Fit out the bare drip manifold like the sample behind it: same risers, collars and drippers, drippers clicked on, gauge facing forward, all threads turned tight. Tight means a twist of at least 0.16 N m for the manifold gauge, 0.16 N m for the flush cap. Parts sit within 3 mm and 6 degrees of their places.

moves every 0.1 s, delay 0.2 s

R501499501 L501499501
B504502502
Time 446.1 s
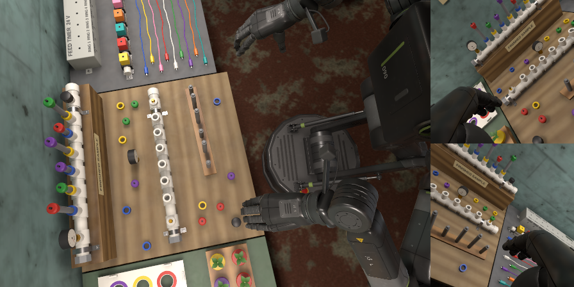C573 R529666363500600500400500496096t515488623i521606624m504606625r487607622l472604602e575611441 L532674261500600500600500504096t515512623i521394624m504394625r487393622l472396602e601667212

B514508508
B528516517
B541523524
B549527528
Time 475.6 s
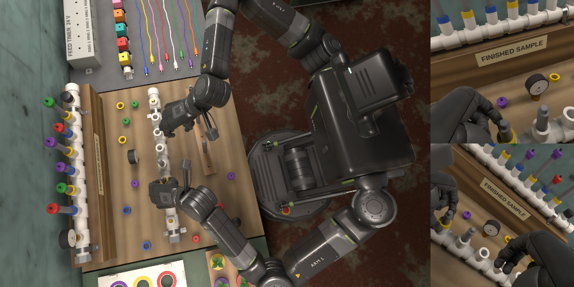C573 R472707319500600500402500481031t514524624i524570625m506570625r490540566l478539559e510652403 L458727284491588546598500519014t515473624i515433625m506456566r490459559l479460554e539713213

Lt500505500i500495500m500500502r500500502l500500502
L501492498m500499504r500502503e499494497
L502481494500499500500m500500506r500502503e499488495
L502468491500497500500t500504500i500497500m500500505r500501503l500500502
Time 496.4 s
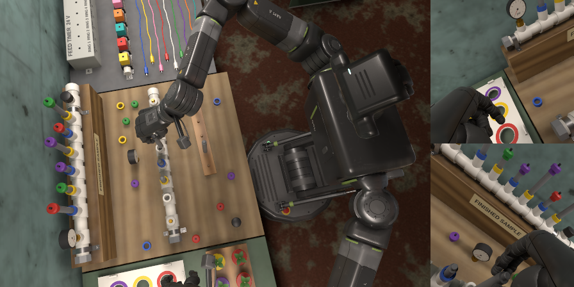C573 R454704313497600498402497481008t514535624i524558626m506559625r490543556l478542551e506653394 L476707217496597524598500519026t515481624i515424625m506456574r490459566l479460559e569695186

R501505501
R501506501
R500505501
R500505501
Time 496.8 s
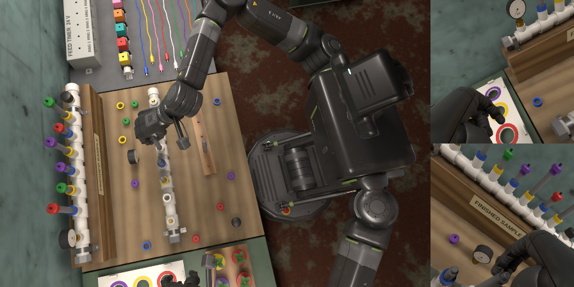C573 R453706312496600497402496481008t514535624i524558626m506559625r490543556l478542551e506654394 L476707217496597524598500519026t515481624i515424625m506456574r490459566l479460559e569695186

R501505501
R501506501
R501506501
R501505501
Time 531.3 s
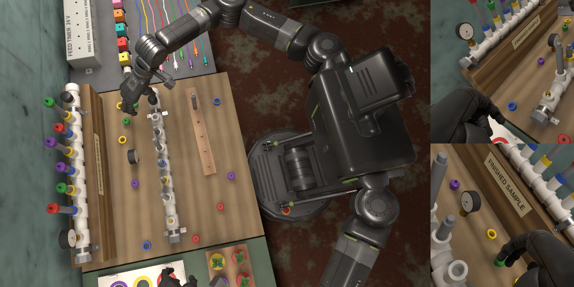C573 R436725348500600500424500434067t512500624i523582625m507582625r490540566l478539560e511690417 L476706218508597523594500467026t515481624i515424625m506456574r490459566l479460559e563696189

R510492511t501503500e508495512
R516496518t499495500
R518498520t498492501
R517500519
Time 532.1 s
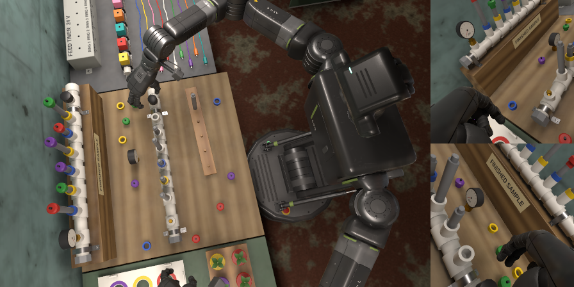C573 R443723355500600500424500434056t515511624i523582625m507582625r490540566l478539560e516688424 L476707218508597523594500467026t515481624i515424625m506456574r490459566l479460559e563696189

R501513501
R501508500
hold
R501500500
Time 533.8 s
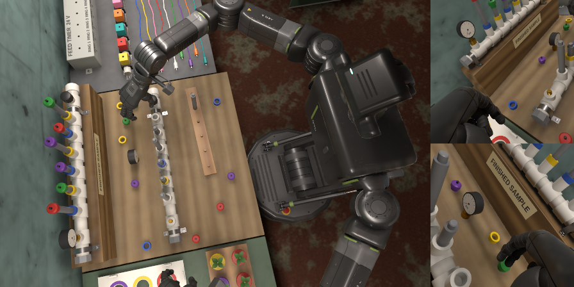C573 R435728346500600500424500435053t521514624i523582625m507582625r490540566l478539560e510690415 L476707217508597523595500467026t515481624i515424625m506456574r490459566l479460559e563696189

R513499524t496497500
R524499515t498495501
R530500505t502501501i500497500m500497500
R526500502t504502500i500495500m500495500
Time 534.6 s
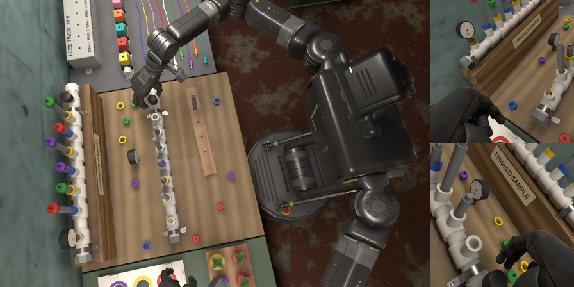C573 R444728356500600500424500435046t514516624i523578625m507578625r490540566l478539560e518690426 L476707218508597523594500467026t515481624i515424625m506456574r490459566l479460559e563696189

Rt500507499i500495500m500495499r500500499l500500499
Rt499496500i501500500m500499500r500500501l500500501
R501498500t500503500i500496500m500496500
Rt500502501i500496500m500496501
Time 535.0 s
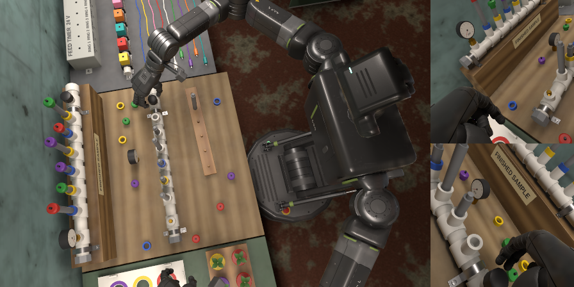C573 R444728356500600500424500434038t515522624i523574625m506575625r490540565l479539559e518690426 L476707218508597523594500467026t515481624i515424625m506456574r490459566l479460559e563696189

R501498500
Rt500503500i500496500m500495500
R501499500t500504500i500496500m500495500
Rt500504500i500496500m500495500
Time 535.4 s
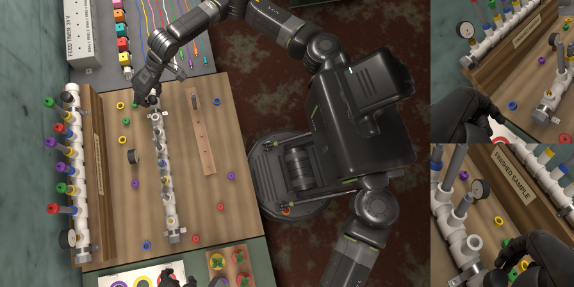C573 R444728356500600500424500434031t515524624i524570625m506570625r490540566l479539560e518690426 L476707218508597523594500467026t515481624i515424625m506456574r490459566l479460559e563696189

Rt500499500i500496500m500495500
Rt500505499i500498500m500497499
Rt501519495i499493498m499492497r500500498l500500498
Rt503531489i498487496m499487494r500500497l501500497
Rt504534487i498485495m499485493
R501499501500503500500t504533487i498484495m500484493r500500497l501501497
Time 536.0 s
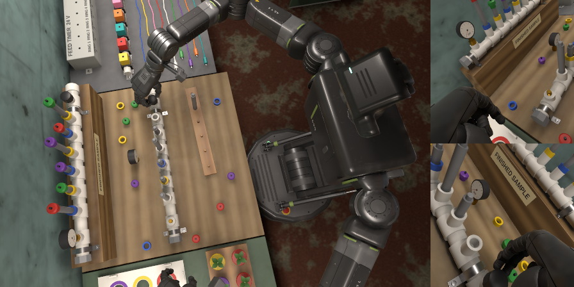C573 R444728356500600500424500434025t515526624i524566625m506566625r490540566l479539559e518690426 L476707218508597523594500467026t515481624i515424625m506456574r490459566l479460559e563696189

R500499500500515500500r500500497
R500499500500530500500t503533487l500500498
R501499500500539500500r500500497l500500498
R501499500500542500500e491495490
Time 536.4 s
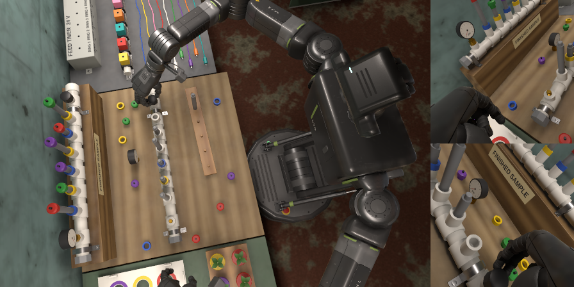C573 R444728356500600500421500439023t515527624i524566625m506566625r490540562l479540556e518690426 L476707218508597523594500467026t515481624i515424625m506456574r490459566l479460559e563696189

R501499500500542500500t504533487r500501497l500501498
R500499500500542500500
R500499500500542500500
R500499500500541500500r500501498l500501498
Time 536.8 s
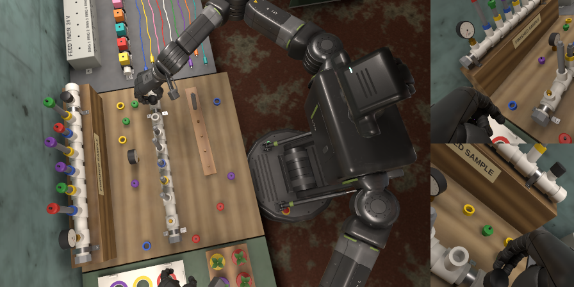C573 R444728356500600500401500487023t514527624i524566625m507566625r490540559l479540553e515689423 L476707218508597523594500467026t515481624i515424625m506456574r490459566l479460559e563696189

R500499500500535500500e483497475
R500499500500526500500
R500499500500521500500t506533486r499502499
R500499500500520500500
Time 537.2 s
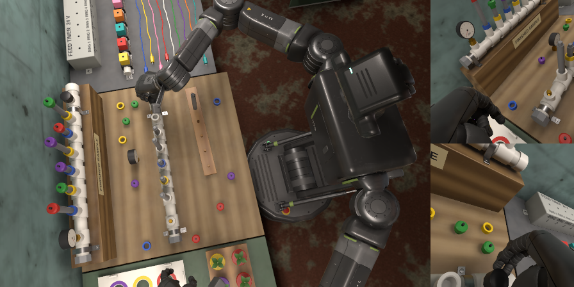C573 R444728356500600500408500538023t514527624i524565625m507566625r490542556l478541551e509689414 L476707218508597523594500467026t515481624i515424625m506456574r490459566l479460559e563696189

R500499500500520500500
R500499500500520500500
R500499500500520500500
R500499500499519500500e493494484
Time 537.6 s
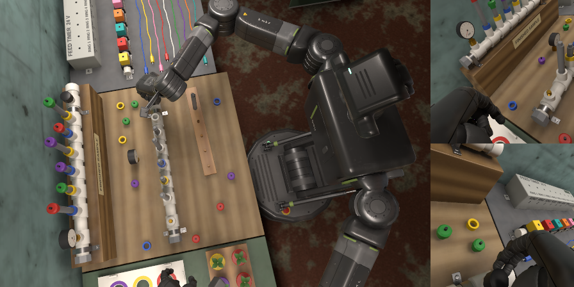C573 R444728356500600500423500564023t514527624i524565625m507566625r490543556l478542551e504689406 L476707218508597523594500467026t515481624i515424625m506456574r490459566l479460559e563696189

R500499500499519499500e493488484
R500498500499520499500e493485483
R500499500500520499500t508533487e493487481
R501499500500520500500e494487482
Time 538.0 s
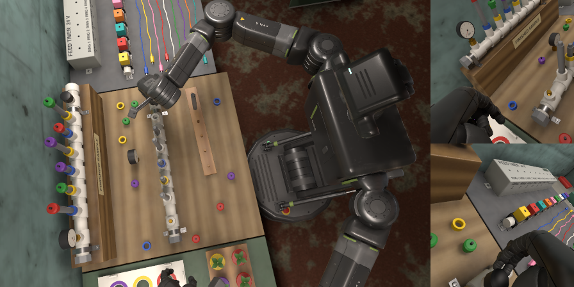C573 R444728356500600500439500580023t513527624i524565625m507566625r490543556l478542551e503687402 L476707218508597523594500467026t515481624i515424625m506456574r490459566l479460559e563696189

R501499501500520500500e495488483
R501499501499519500500t511533487m498482493e496489485
R501498501500515500500
R501498501500511500500
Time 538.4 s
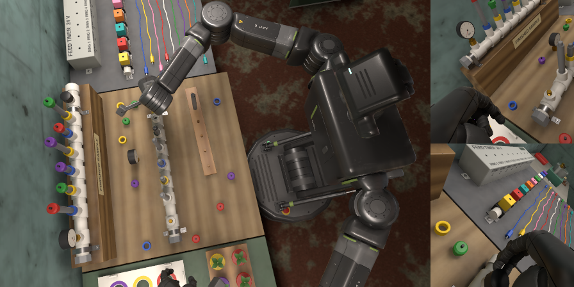C573 R444728356500600500462500593023t511528624i524565625m507567625r490543556l478542551e500682396 L476707218508597523594500467026t515481624i515424625m506456574r490459566l479460559e563696189

R501499501500497500500t513533487
hold
hold
hold
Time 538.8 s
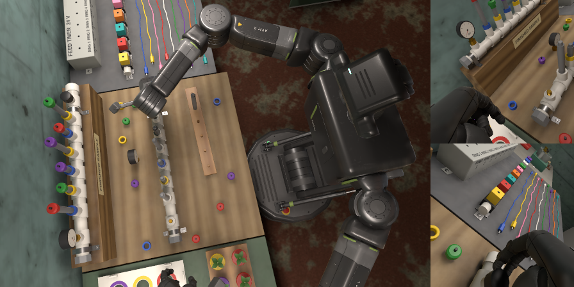C573 R444728356500600501474499597022t511528624i525565625m505566625r490543556l478542551e500680393 L476707218508597523594500467026t515481624i515424625m506456574r490459566l479460559e563696189

hold
R500498501t508523493i497490497m501489496
R500497501t502505499i499498499m500497499e499495497
Rt500499500i500501500m500501500
Rt500499500i501502500m499501500
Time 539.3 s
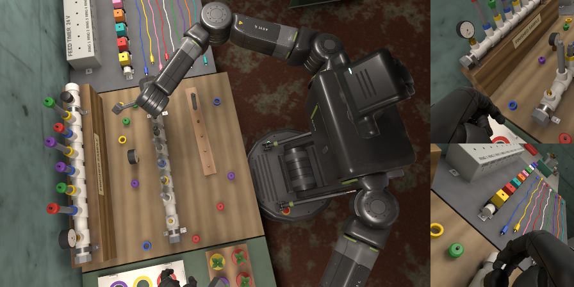C573 R444728356500600501469499595023t513527624i524565625m505566626r490543556l478542551e500680394 L476707218508597523594500467026t515481624i515424625m506456574r490459566l479460559e563696189

Rt501499500i500502500m500502500
Rt501499500i500502500
Rt502494499i500506500m500506499r500499502l500499501
Rt502492500i500507500m501507499r501496503l501497503
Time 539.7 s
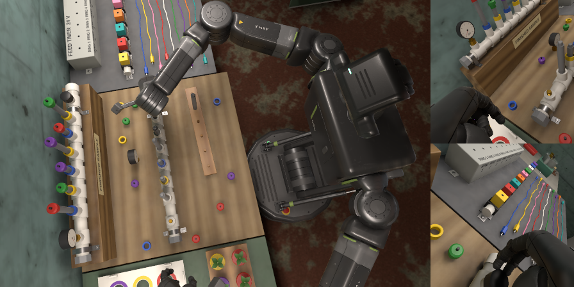C573 R444728356500600500470500595029t512524624i525568625m505569626r490543556l478542551e500679394 L476707218508597523594500467026t515481624i515424625m506456574r490459566l479460559e563696189

Rt502495500i499506500r500499505l501498505
Rr500499503
R501494501500499500500r500501505l500500502
R500483501500497500500l500500502e502484500
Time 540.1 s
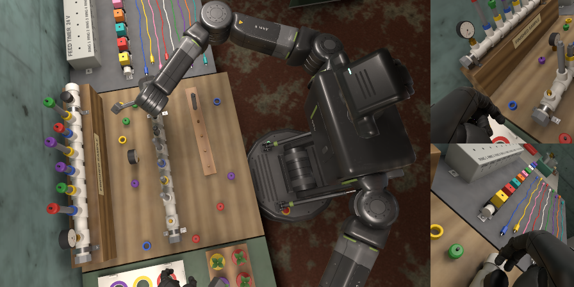C573 R444728356500600500470500595042t514518624i524575625m506575625r490541560l479539555e500679394 L476707218508597523594500467026t515481624i515424625m506456574r490459566l479460559e563696189

R495477502500490500500r500501503e505473504
R487479503499480500500r500500502l501500502e506471507
R481487503499472500500t501504500i500499500m500499500r500499502l501500503e507483513
R478493503500468500500t501514498i499494499m500494499r500499500l500500501e507493516
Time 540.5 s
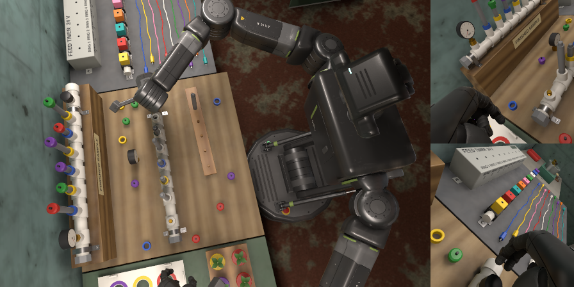C573 R443722356500600500462500593042t515518624i524575625m506575625r490541564l478539557e501674394 L476707218508597523594500467026t515481624i515424625m506456574r490459566l479460559e563696189

R479498503500467500500t501505500i500498500m500498500r500499501l500500501
R480500504500467501500t500497501i500501501m500501501
R482502503499467501500i501503501
R484506503500467501500
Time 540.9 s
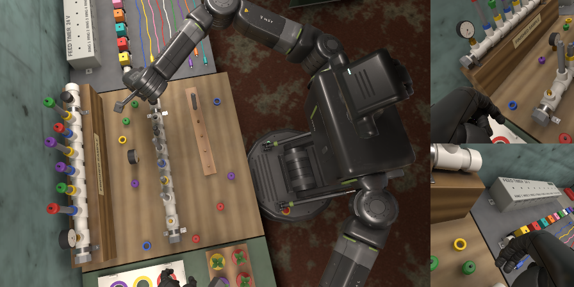C573 R433720357500600500424500565033t516524624i523573625m506573625r490540566l479539559e504670402 L476707218508597523594500467026t515481624i515424625m506456574r490459566l479460559e563696189

R486510503500467500500e507509518
R488514502500467500500e507510517
R490517502499467500500e507511516
R493521502499467500500
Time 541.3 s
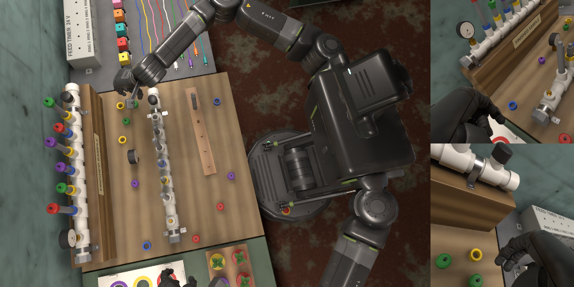C573 R427724358500600500404500527039t515520625i524574626m506575626r490540566l479539559e507673409 L476707218508597523594500467026t515481624i515424625m506456574r490459566l479460559e563696189

R495522502499470501500
R499524501499476501500
R500519501500485501500
R501510500500493500500
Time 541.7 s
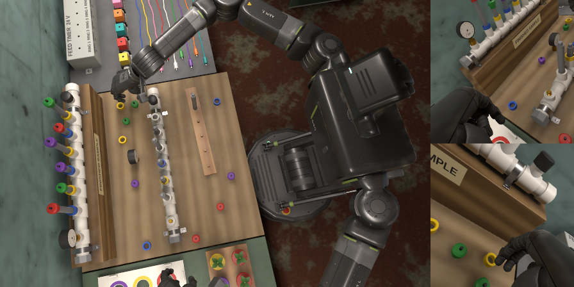C573 R425731358500600500400500491039t515520625i524574626m506575626r490540566l479539559e508677413 L476707218508597523594500467026t515481624i515424625m506456574r490459566l479460559e563696189

hold
hold
hold
R501509501t500502500i500497500m500497500
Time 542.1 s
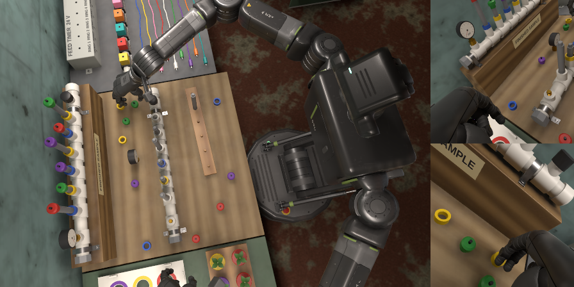C573 R425735358500600500402500482039t515520625i524574626m506575626r490540566l479539559e509680415 L476707218508597523594500467026t515481624i515424625m506456574r490459566l479460559e563696189

R501518500t500505500i500496500
R502520500t500507500i500494500m500494500
R501512500t500506500i500494500m500494500
R501505501t500505500i500494500m500494500
Rt500505500i500494500m500494500
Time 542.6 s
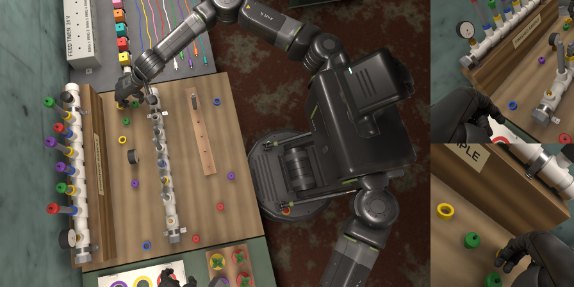C573 R425741358500600500402500482029t515525625i524569626m506570626r490540566l479539559e509683414 L476707218508597523594500467026t515481624i515424625m506456574r490459566l479460559e563696189

Rt500505500i500494500m500494500
Rt500500499i500498499m500494499
Rt500509497i499495498m500496498
Rt502524491i498490496m500491495r500500498l500501498
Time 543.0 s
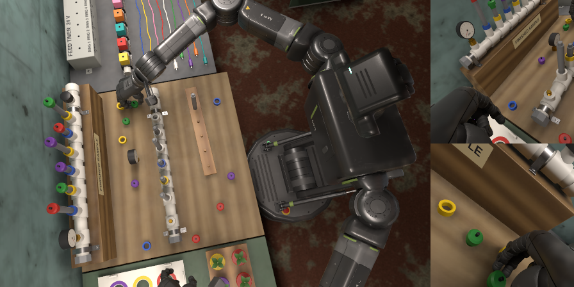C573 R425742358500600500402500482021t515528625i524564626m506564626r490540566l479539559e509683414 L476707218508597523594500467026t515481624i515424625m506456574r490459566l479460559e563696189

Rt504536485i497484495m500486493r500500497l501500497
R501492498t504537484i497483494m499484492r500500497l501500497
R502480495m499483492r500500497l501501498
R503468483t504534484i497482493r500500497l501500498e495485491
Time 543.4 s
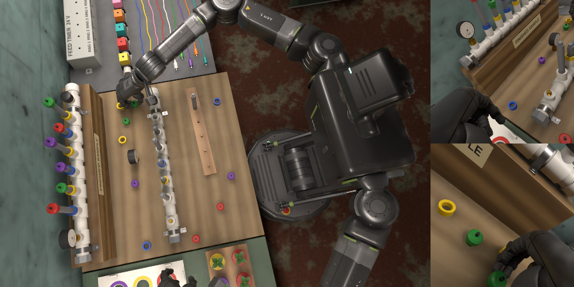C573 R425742358500600500402500482017t515531624i524563625m506563625r490540564l479539557e509683414 L476707218508597523594500467026t515481624i515424625m506456574r490459566l479460559e563696189

R505462468r500500497l500500498e491481482
R507464453r500500497l500500498e487480472
R508468444
R510474442r500501497l500501498
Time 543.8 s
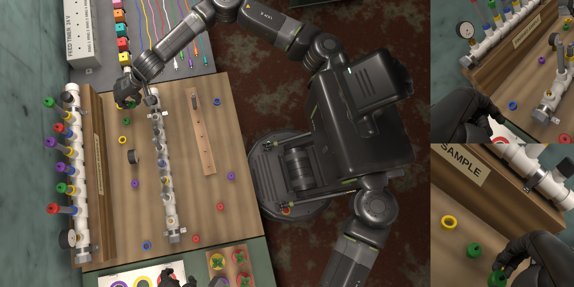C573 R426733352500600499402500482016t515532624i525563625m505563625r490540561l479540555e507679412 L476707218508597523594500467026t515481624i515424625m506456574r490459566l479460559e563696189

R512476442
R516476444e489486461
R521476444r499501499l500501499e492484462
R526477447e494484463
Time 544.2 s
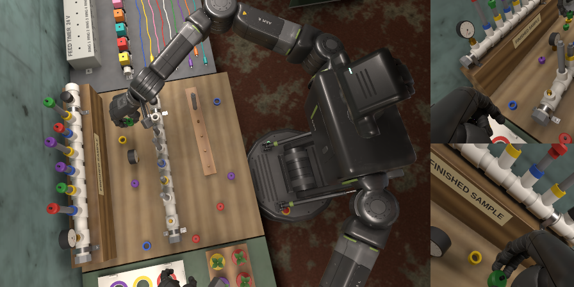C573 R429722330500600500402500482016t515532624i525563625m505563625r491541557l479541552e502673398 L476707217508597523594500467026t515481624i515424625m506456574r490459566l479460559e563696189

R530477449e497484466
R534477451r500502499
R538477453
R540481456
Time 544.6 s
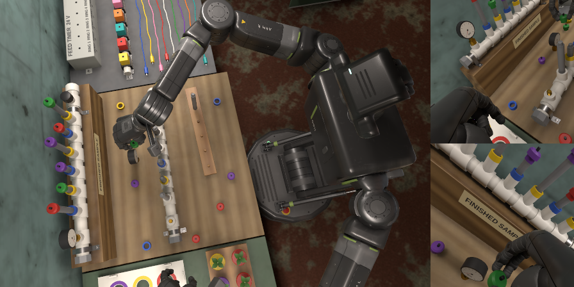C573 R437714309500600500402500482016t515532624i525563625m505563625r490541557l478542551e500667385 L476707217508597523594500467026t515481624i515424625m506456574r490459566l479460559e563696189

R540487458
R534499465e502492472
R523510477e500501481
R511515490e499504490
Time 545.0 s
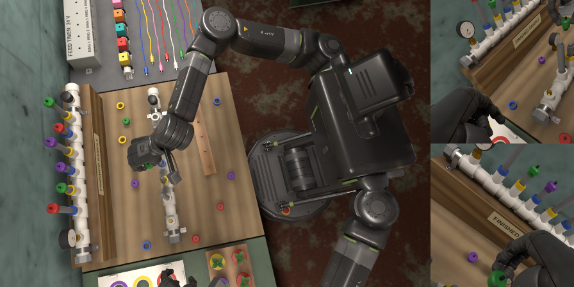C573 R454706289500600500402500482016t515532624i525563625m505563625r490543556l478542551e500661370 L476707217508597523594500467026t515481624i515424625m506456574r490459566l479460559e563696189

hold
hold
R501498501
hold
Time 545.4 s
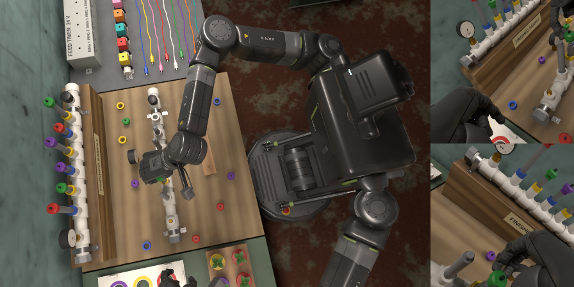C573 R458711285500600500402500482016t515532624i525563625m505563625r490543556l478542551e500662368 L476707217508597523594500467026t515481624i515424625m506456574r490459566l479460559e563696189

hold
R502500501
R502501501
R503503501
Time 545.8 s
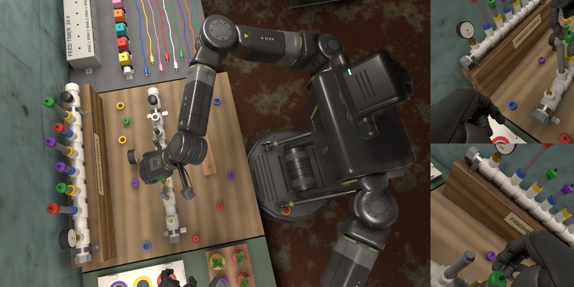C573 R458711285500600500402500482016t515532624i525563625m505563625r490543556l478542551e500662368 L476707217508597523594500467026t515481624i515424625m506456574r490459566l479460559e563696189

R502504502
R501505502
R500505502t504533485i496481492
R501506501
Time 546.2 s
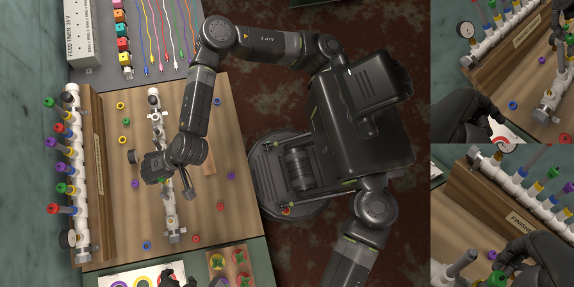C573 R459712285500600500402500482016t515532624i525563625m505563625r490543556l478542551e499663368 L476707217508597523594500467026t515481624i515424625m506456574r490459566l479460559e563696189

R501506501
R501506501
R501505501
R501507501
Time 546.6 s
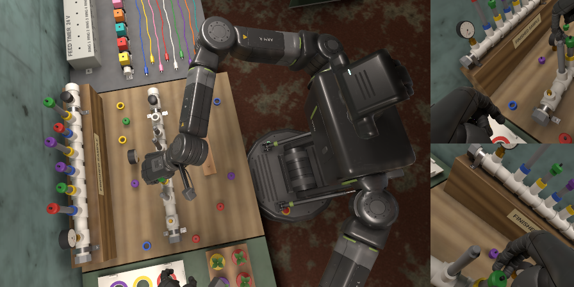C573 R458715285500600500402500482016t515531624i524563625m505563625r490543556l478542551e499664368 L476707217508597523594500467026t515481624i515424625m506456574r490459566l479460559e563696189

R501509501
R501511501
R501513501
R501515502t504535484i497483493
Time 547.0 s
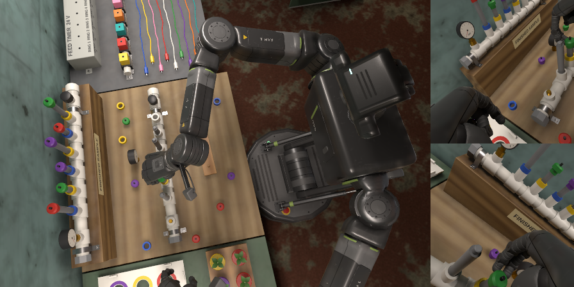C573 R458715285499600499402499482016t515531624i524562625m505563625r490543556l478542551e499665368 L476707218508597523594500467026t515481624i515424625m506456574r490459566l479460559e563696189

R501517502
R500500501500500500500
R500499501501500499500
hold
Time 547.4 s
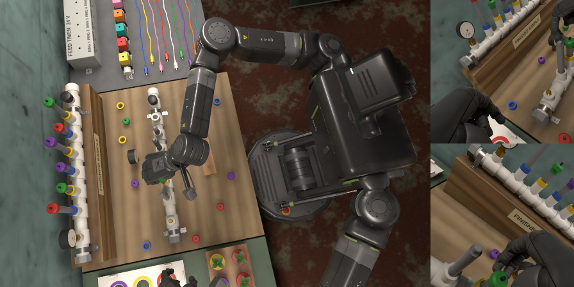C573 R458716285499600499402498482016t515531624i524562624m505562624r490543556l478542551e499665368 L476707218508597523594500467026t515481624i515424625m506456574r490459566l479460559e562696189

hold
hold
hold
R502499502t503529488i498486495m500487494
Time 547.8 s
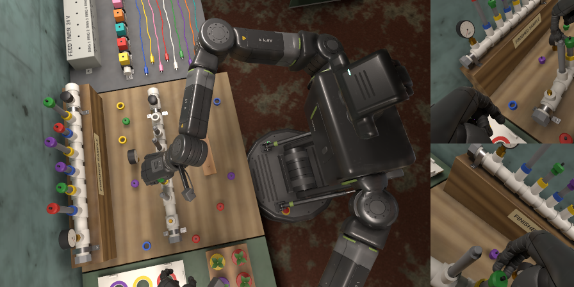C573 R458715285500600500402499482016t515531624i524562625m505563625r490543556l478542551e499665368 L476707217508597523594500467026t515481624i515424625m506456574r490459566l479460559e563696189

Rt501511497i499495499m500495498
Rt500499500i500501500m500501500
Rt500499500 L501499501
R501499501t500499500i500502500m500502500
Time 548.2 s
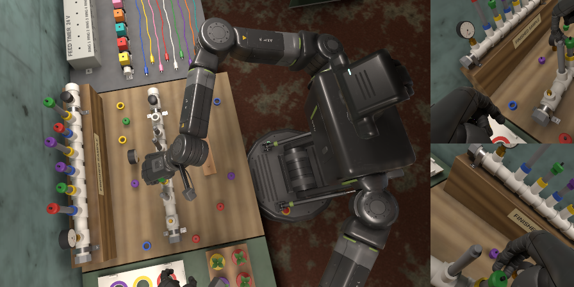C573 R458715285500600500402499482018t515530624i524563625m505563625r490543556l478542551e499665368 L476707217508597523594500467026t515481624i515424625m506456574r490459566l479460559e563696189

Rt500499500i500502500m500502500
Rt500495500i500505500m500505500r500499501l500500501
Rt500491500i500509500m501508500r500498504
Rt500494500i500507500m501506500r500499503l501498505
